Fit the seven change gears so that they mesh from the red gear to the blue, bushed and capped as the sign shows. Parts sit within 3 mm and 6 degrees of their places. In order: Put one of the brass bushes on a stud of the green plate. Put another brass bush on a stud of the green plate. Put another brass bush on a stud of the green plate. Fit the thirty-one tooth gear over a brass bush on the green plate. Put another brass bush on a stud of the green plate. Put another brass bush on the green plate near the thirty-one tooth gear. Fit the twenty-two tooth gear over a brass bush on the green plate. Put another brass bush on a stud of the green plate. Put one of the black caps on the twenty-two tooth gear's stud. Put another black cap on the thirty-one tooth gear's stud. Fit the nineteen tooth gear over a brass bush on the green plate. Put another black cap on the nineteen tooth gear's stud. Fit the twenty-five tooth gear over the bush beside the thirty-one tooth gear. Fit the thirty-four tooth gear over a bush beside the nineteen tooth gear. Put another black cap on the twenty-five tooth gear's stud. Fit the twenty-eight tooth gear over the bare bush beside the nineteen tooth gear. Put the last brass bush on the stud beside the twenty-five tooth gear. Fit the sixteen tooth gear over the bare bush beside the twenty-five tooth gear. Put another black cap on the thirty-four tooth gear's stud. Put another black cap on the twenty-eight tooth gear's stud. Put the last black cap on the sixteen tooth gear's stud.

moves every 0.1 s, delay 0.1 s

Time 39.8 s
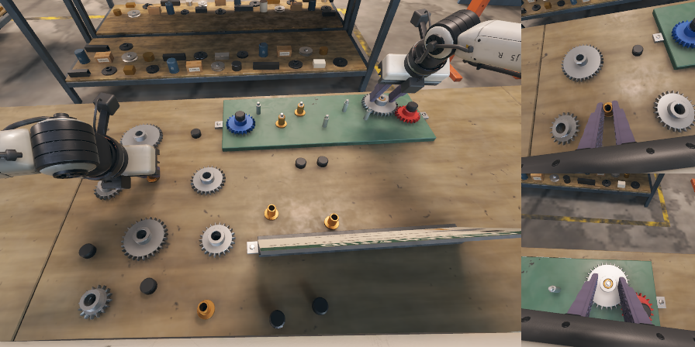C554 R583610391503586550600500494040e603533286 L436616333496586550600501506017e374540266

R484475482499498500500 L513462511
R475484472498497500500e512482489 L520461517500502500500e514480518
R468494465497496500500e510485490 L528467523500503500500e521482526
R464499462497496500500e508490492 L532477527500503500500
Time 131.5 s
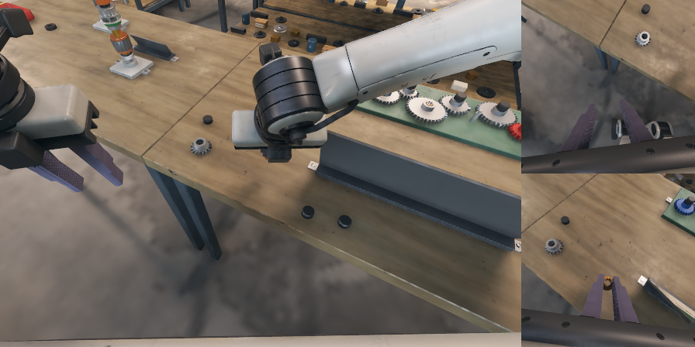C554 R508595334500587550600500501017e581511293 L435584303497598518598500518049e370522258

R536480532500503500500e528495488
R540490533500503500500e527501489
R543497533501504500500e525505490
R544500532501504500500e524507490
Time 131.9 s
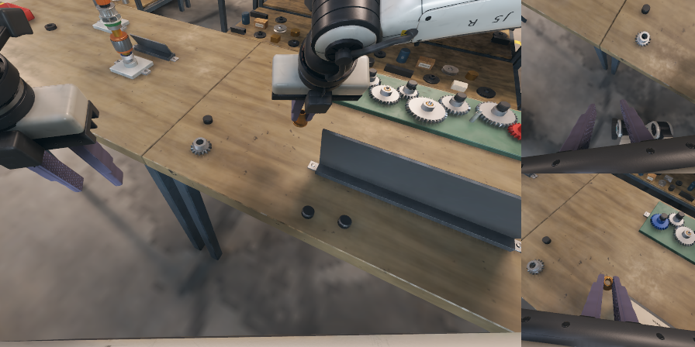C554 R524587348502587549600500496017e593511288 L435584303497598518598500518049e370522258

R545501530500504499500e522506490
R547501527500504499500
R547500526501503500500
R549500524501503500500
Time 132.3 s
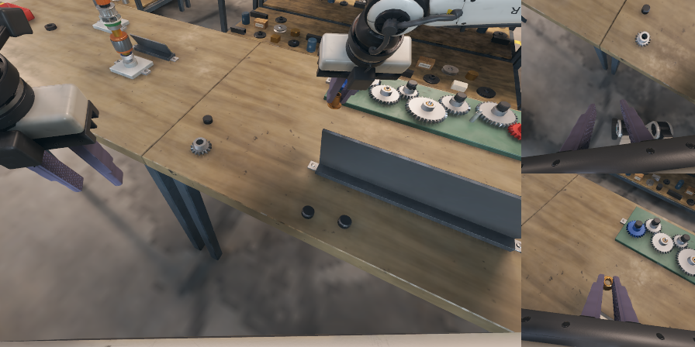C554 R545587361505587549600500490017e602514283 L435584303497598518598500518049e370522258

R550499522500504500500
R550499519500504500500
R550500517501504499500e514504489
R552500515501504499500e513503489
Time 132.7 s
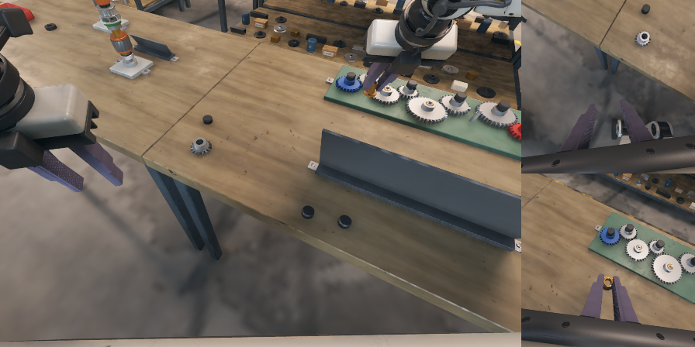C554 R568587370507587549599501485017e610518278 L435584303497598518598500518049e370522258

R553499513500504500500e513505489
R553500510500504500500e512506490
R553500508500504500500e511506490
R553499506500504500500e510506491
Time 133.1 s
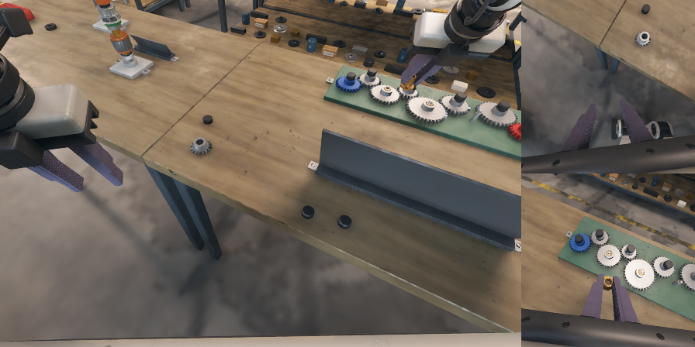C554 R591587375510587549598500479017e615520274 L435584303497598518598500518049e370522258

R554499504500504499500e509505491
R554500502501503499500
R554501500501503500500
R553504498500504500500
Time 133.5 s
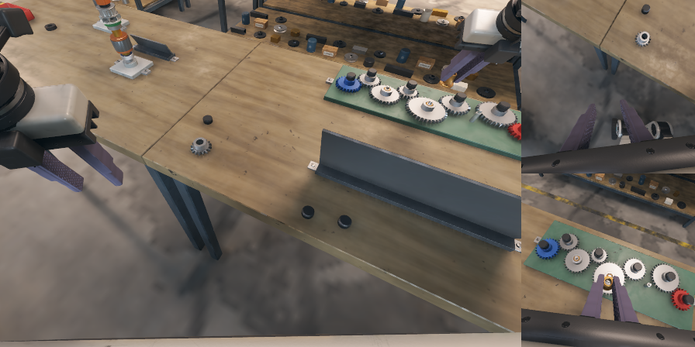C554 R613587377513587548597500475017e618522271 L435584303497598518598500518049e370522258

R552509497500504499500
R546521496500503499500
R538530495500502500500
R524529497
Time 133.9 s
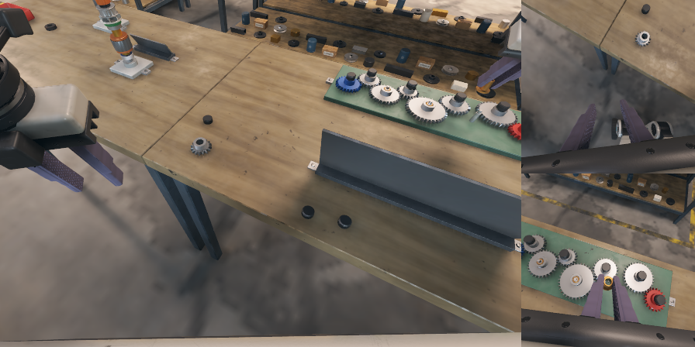C554 R635592375515587547595500470017e621527269 L435584303497598518598500518049e370522258

R510522499501501500500
R502512500
hold
hold
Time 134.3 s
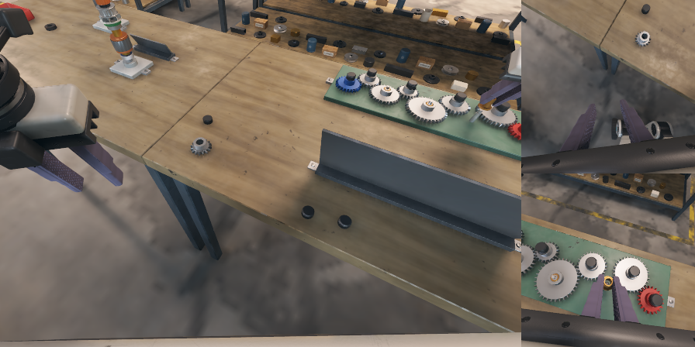C554 R642603374515587548595500468017e621532269 L435584303497598518598500518049e370522258

R500499500
R500500500
R499505500500500499500
R499510500
R499514500
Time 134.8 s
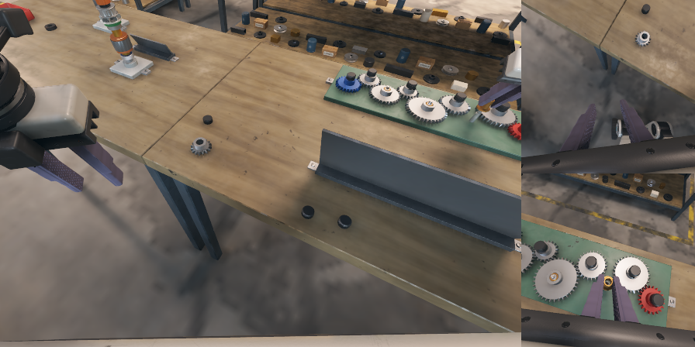C554 R642605374516586548595500468017e621532269 L435584303497598518598500518049e370522258

R500515500
R500515500
R500515500
R500513500
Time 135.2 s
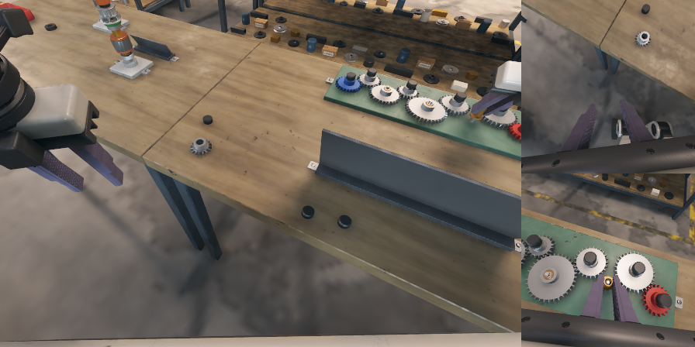C554 R642612374516586547595499468017e620535270 L435584303497598518598500518049e370522258

R500509500500500500513
R500505500
hold
hold
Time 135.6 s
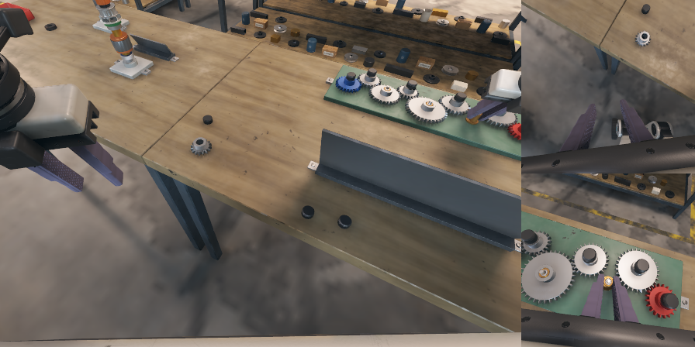C554 R642614374516586547595499468022e620536270 L435584303497598518598500518049e370522258

hold
hold
R500498500
R499487500e501491499 Le500500500
R496475499500500500524
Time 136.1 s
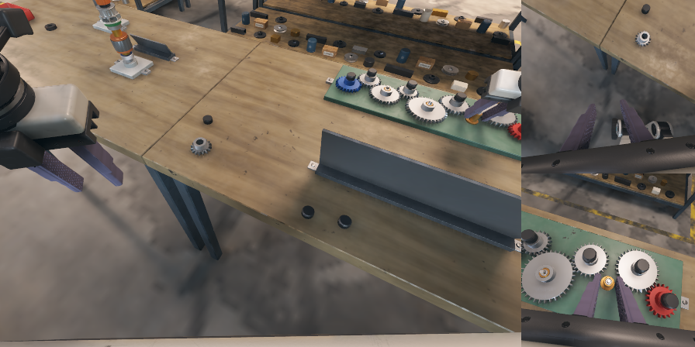C554 R642613374516587547595499468030e620535270 L435584303497598518598500518049e370522258

R485468498500498500500
R472469496500497500500
R460480495500496500500
R452493494499494500500
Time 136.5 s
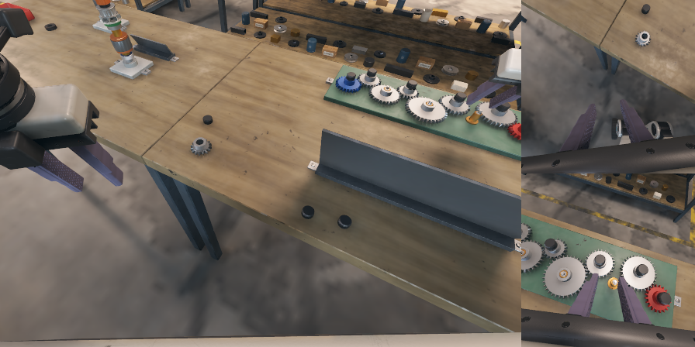C554 R632600373515586548596499471054e622528266 L435584303497598518598500518049e370522258

R448500495499494500500
R447501495500494501500e497492503
R447500494500494501500e496492504
R448500494500494500500
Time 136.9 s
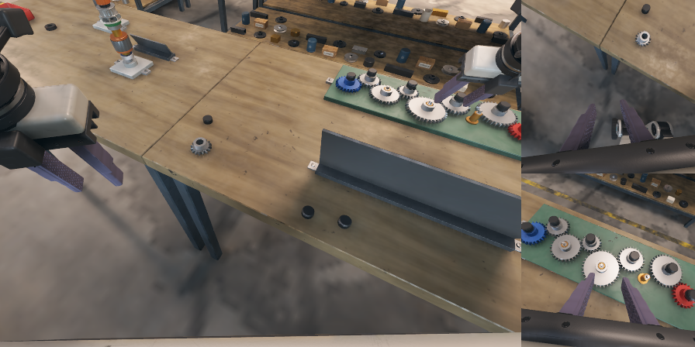C554 R612600371511586549598499479054e622526266 L435584303497598518598500518049e370522258

R448501494500494500500
R448500494499494501500
R448500494499494501500
R447500494500494500500e486494515
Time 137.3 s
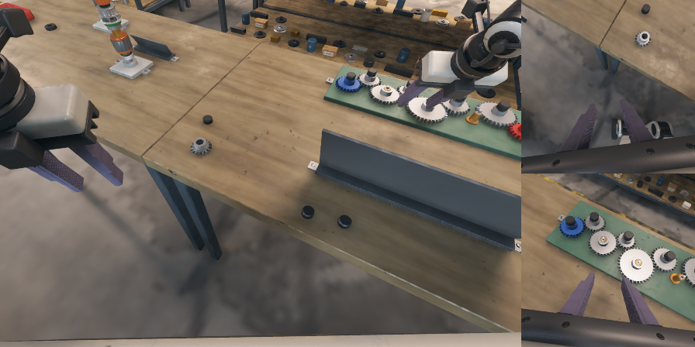C554 R586599368506587550599499489054e618524272 L435584303497598518598500518049e370522258

R447501494500494500500e484493516
R448500494500494500500e482494517
R448500494500494501500
R448500495500494501500
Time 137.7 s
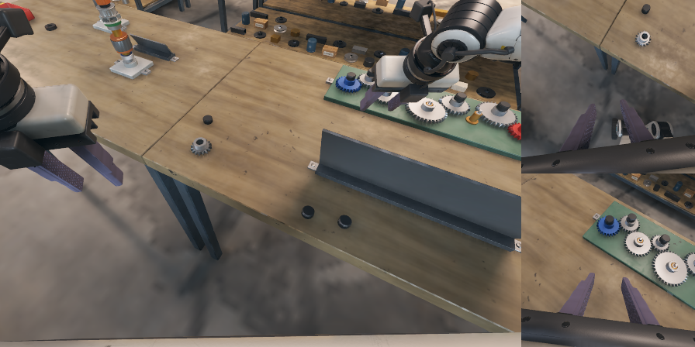C554 R563600366502586550600499498054e610522280 L435584303497598518598500518049e370522258

R448500494500494500500
R448500494500494500500
R447500494500494500500e471496518
R448500494500494500500e469495517
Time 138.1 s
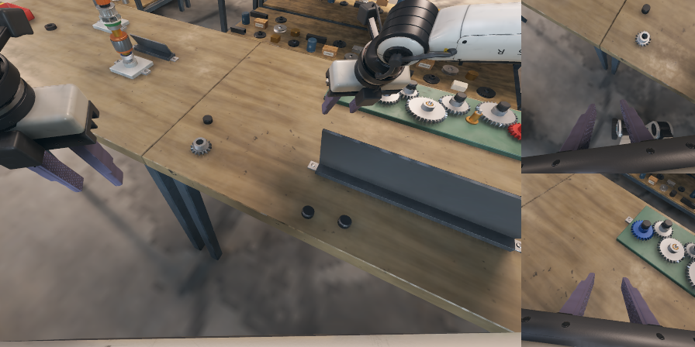C554 R542599364498586550600499506054e601522286 L435584303497598518598500518049e370522258

R448499494500494501500e469499516
R448500494499494501500e467500515
R448500494500494500500
R448500494500494500500
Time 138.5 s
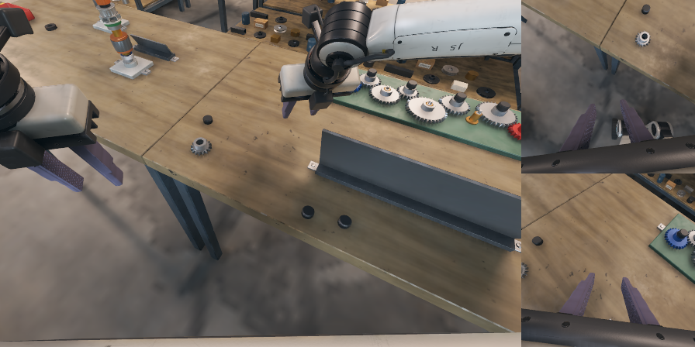C554 R515599361492587549599499516054e583520295 L435584303497598518598500518049e370522258

R448500494500494500500
R448500494500494501500
R448500494501494501500
R448500494501494500500e459501503
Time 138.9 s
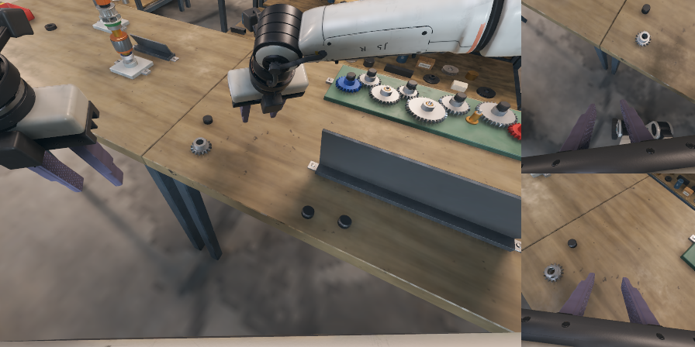C554 R492599359488587548597500525054e566523299 L435584303497598518598500518049e370522258

R449503494500494500500
R450507495500494500500
R456518495500495501500
R463528496501496501500
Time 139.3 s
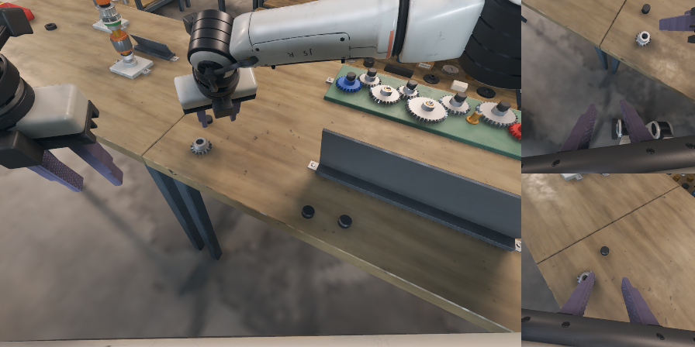C554 R469602356484587547594499534054e547527299 L435584303497598518598500518049e370522258

R478528498501497501500
R491521499
R498511500
hold
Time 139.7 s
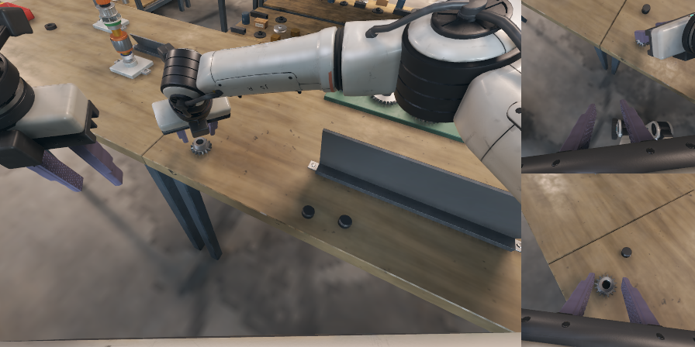C554 R461613355482587547593500537054e541533299 L435584303497598518598500518049e370522258

hold
R501504501
R501509501
R500510501
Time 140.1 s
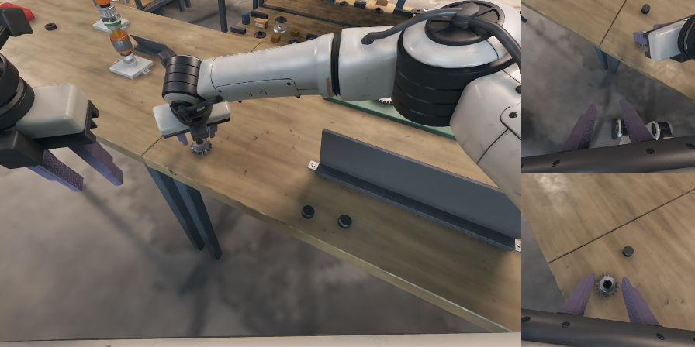C554 R461614356482586547593500537054e541534299 L435584303497598518598500518049e370522258

R500508500
hold
R500501500
hold
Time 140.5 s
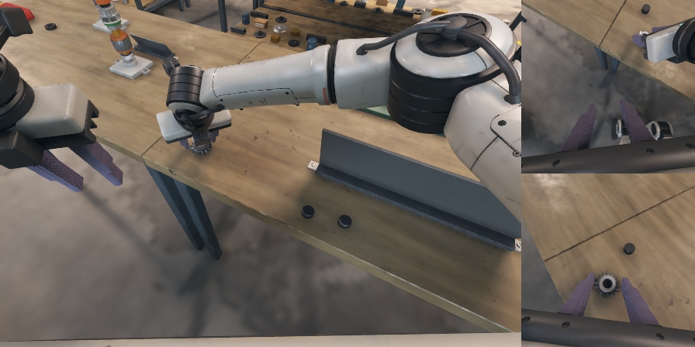C554 R461617356482586547593500537054e540536298 L435584303497598518598500518049e370522258

R500500500499500500460
R500500500499500500460
R500500500500500500460
R500500500500500500460
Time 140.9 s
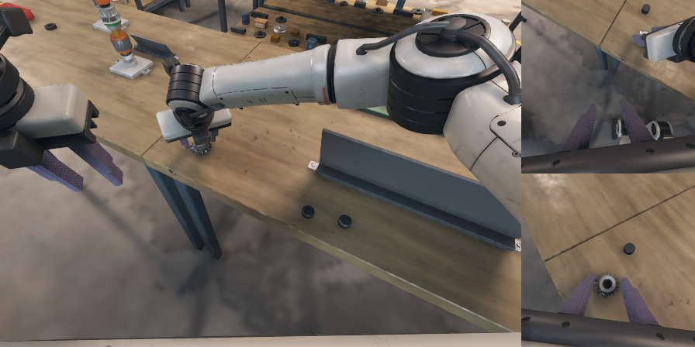C554 R461617356482587546593500537032e540536298 L435584303497598518598500518049e370522258

R500500500500500500490
R500500500500500500490
R502493500500500500490
R503481500
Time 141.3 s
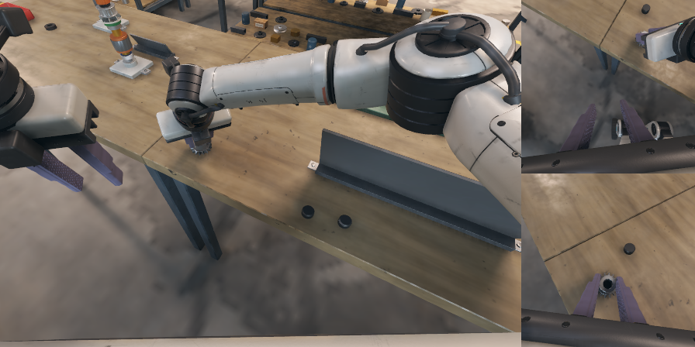C554 R461617355482587546593500537031e541535299 L435584303497598518598500518049e370522258

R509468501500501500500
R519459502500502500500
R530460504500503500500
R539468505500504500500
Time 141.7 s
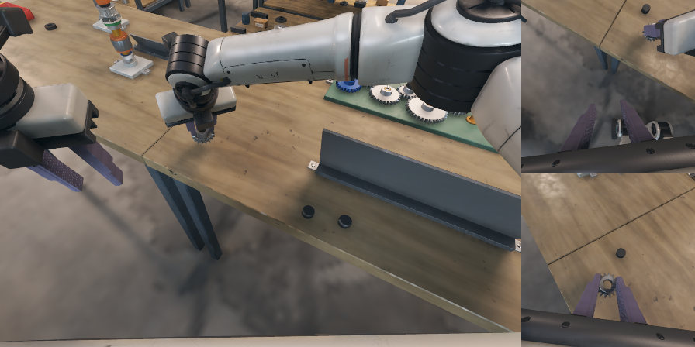C554 R468602356483587547594500535031e550525299 L435584303497598518598500518049e370522258

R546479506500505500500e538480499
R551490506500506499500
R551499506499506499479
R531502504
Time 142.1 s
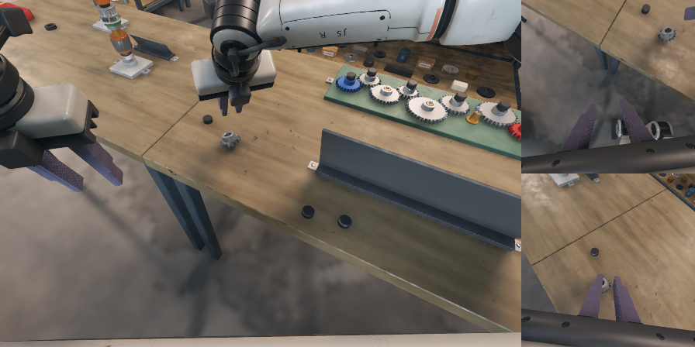C554 R486594358486586548596500528021e563520299 L435584303497598518598500518049e370522258

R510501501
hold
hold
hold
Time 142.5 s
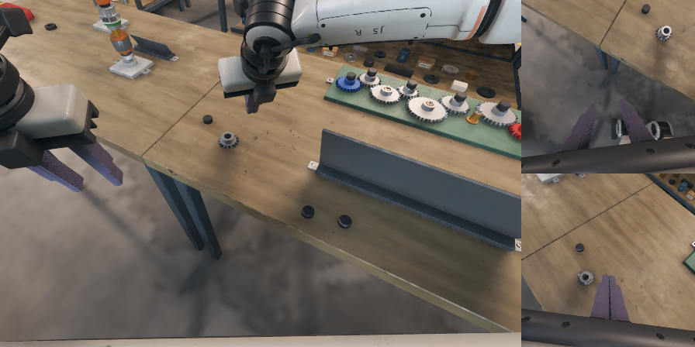C554 R494594359488587548597500526000e570519298 L435584303497598518598500518049e370522258

R494507500
R487515501500501500540
R478525502500503500540
R472531502500503500540
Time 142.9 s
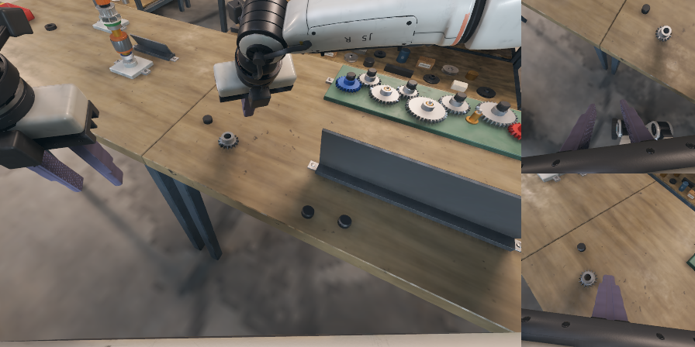C554 R490599360488587548597500524000e563523300 L435584303497598518598500518049e370522258

R472531501501503500540
R477526501501502501540
R486517501501501501531
R495508501
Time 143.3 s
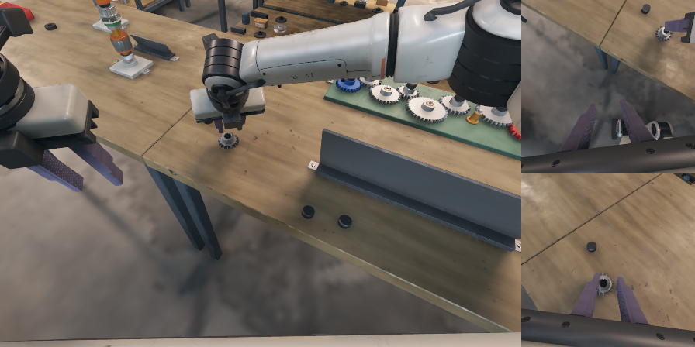C554 R479612360490587549598500520050e552531300 L435584303497598518598500518049e370522258

hold
R500501500
hold
hold
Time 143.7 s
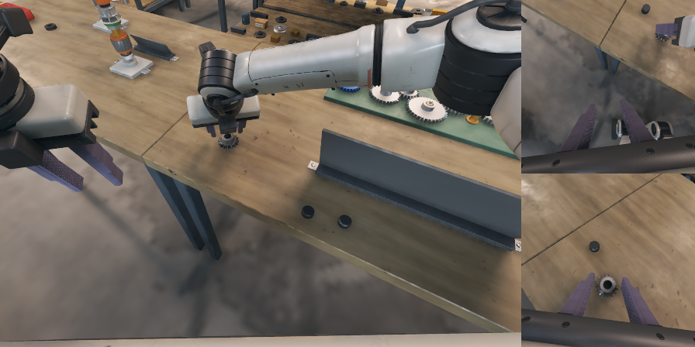C554 R478613360490586549598500520054e551532300 L435584303497598518598500518049e370522258

R501505499
R501510499499501499500
R501510500
R500507500500500500500
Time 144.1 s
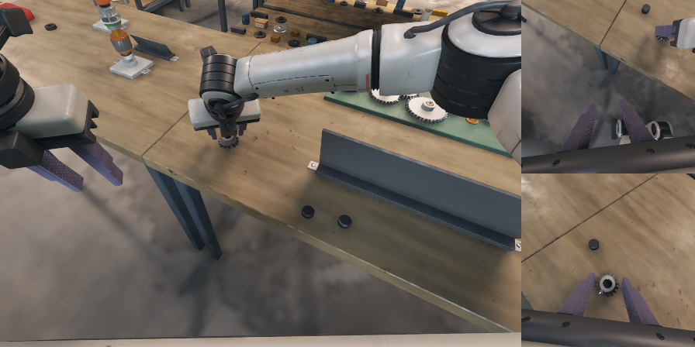C554 R478616360491587549598500520054e550534300 L435584303497598518598500518049e370522258

hold
R500501500
hold
R500500500500500500460
R500500500500500500460
R500500500500500500460
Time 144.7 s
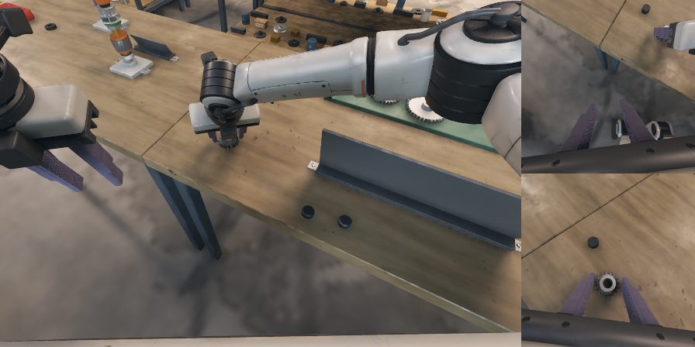C554 R478617360490587549598500520054e551534300 L435584303497598518598500518049e370522258

hold
R500500500500500500460
R500500500500500500490
R501493500500500500490
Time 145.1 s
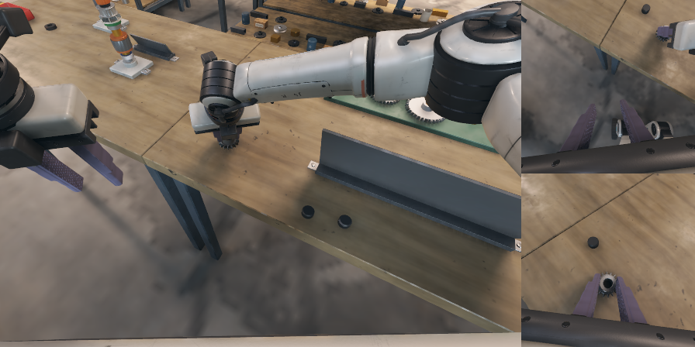C554 R478617360490587549598500520031e551534300 L435584303497598518598500518049e370522258

R503479500500500500490
R511466502
R521458502500501500500
R532460503500502500500e531472497
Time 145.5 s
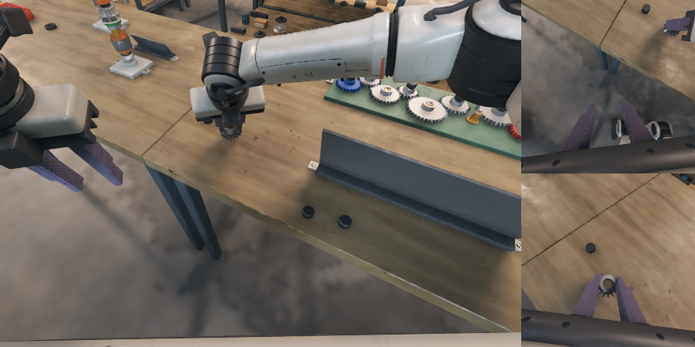C554 R484604361491587549598500519031e557526300 L435584303497598518598500518049e370522258

R541468504500503500500
R549480505500503500500
R553492505499503500500
R554499506499504500500
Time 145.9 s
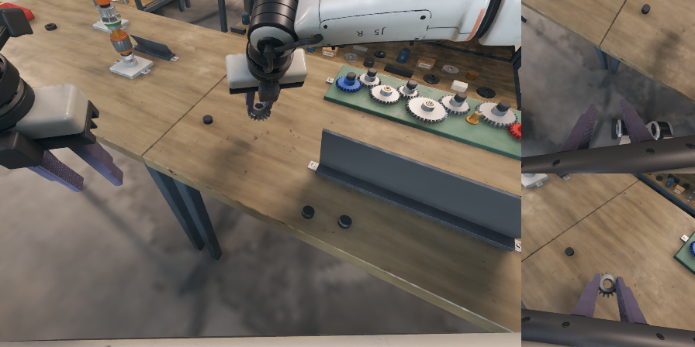C554 R504595362492587549599500515031e575520297 L435584303497598518598500518049e370522258

R554500506500504499500
R554500505500503499500e537497486
R554500505500503500500e536498484
R554499506500504500500e536501482
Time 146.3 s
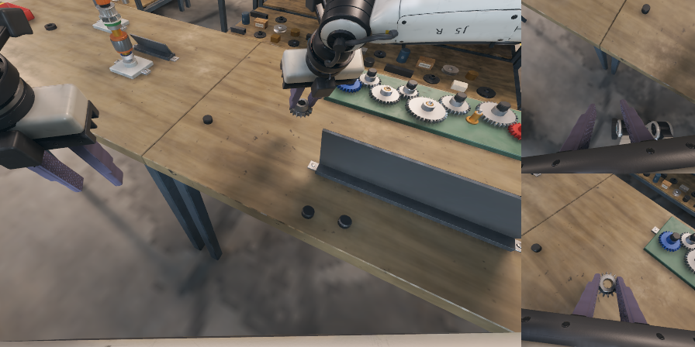C554 R526595364495587549599500510031e589519293 L435584303497598518598500518049e370522258

R555500505500504500500e532502482
R554500505500504500500
R554499505500503499500
R554499506500503499500
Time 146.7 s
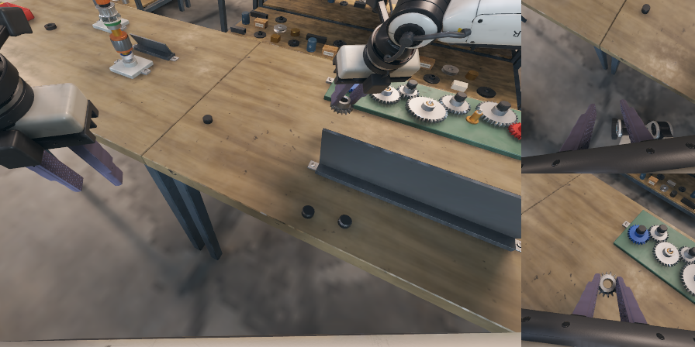C554 R553595367498587550600500504031e607521282 L435584303497598518598500518049e370522258

R554500506500504500500
R554500505500504500500e520502481
R554499505500504500500
R554499506500504499500
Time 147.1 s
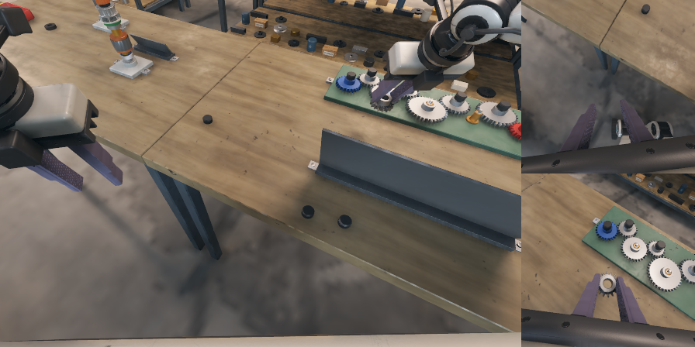C554 R577594369501587550600500499031e616523273 L435584303497598518598500518049e370522258

R554500505500503499500
R554500505501503500500
R554499505501504500500
R554499506500504499500
